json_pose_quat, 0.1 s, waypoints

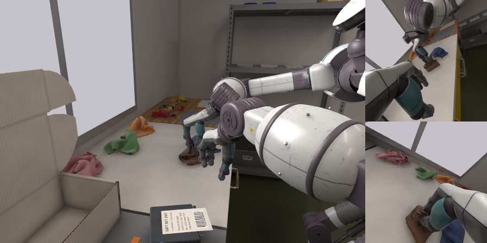R 691 18 875, 2 1 -100, 92 -38 1, 1, tips 21 45 153, 29 66 155, 6 67 155. L 580 242 910, 6 -8 -100, -61 79 -10, 55, tips 21 -20 153, 30 -96 155, 5 -96 155. Base. Camera 538 893 1273, 21 -93 -31, -97 -23 1
{"right": {"position": [0.691, 0.018, 0.875], "rotation": [0.001, 0.831, 0.556, 0.009], "gripper": 0.001, "thumb": [0.021, 0.045, 0.153], "index": [0.029, 0.066, 0.155], "middle": [0.006, 0.067, 0.155]}, "left": {"position": [0.580, 0.242, 0.910], "rotation": [0.013, -0.322, 0.945, -0.047], "gripper": 0.055, "thumb": [0.021, -0.020, 0.153], "index": [0.030, -0.096, 0.155], "middle": [0.005, -0.096, 0.155]}, "base": [0.000, 0.000, 0.000]}

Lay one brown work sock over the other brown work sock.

{"right": {"position": [0.678, 0.024, 0.856], "rotation": [0.017, 0.837, 0.546, 0.015], "gripper": 0.000, "thumb": [0.025, 0.074, 0.142], "index": [0.029, 0.048, 0.147], "middle": [0.006, 0.057, 0.150]}, "left": {"position": [0.580, 0.241, 0.910], "rotation": [0.014, -0.321, 0.946, -0.048], "thumb": [0.021, -0.021, 0.153], "middle": [0.006, -0.096, 0.155]}}
